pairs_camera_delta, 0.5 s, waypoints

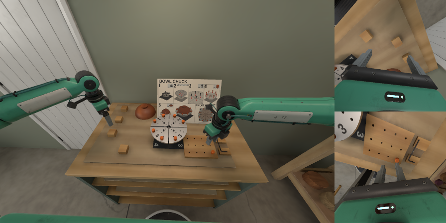R 213 142 540, -1 74 67, 89 -29 34, 29. L -324 34 589, 0 75 66, -69 -48 54, 104. Base. Camera 603, 0 -75 -66

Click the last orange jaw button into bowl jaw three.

R: position x=+32 y=+46 z=+35 rotation rx=-0.1 ry=+0.2 rz=-0.2 | L: position x=+0 y=+0 z=+1 rotation rx=+0.0 ry=+0.0 rz=+0.0 | base forward=+0 left=+0 turn_left=+0.0
